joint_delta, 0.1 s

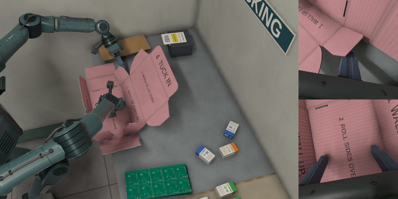R joints 106 -7 -133 74 -31 30 -45, 477 143 768, 1 50 -87, 100 -2 0, 94. L joints 85 57 -100 63 135 -60 -1, 583 343 792, 27 -60 -76, -5 78 -63, 0. Torso joints 262. Base. Camera 438 -626 1821, 16 58 -80, 96 -28 -1

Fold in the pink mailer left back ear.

R493488487499492481506499 L538552483622441541572500 T499 B500500500
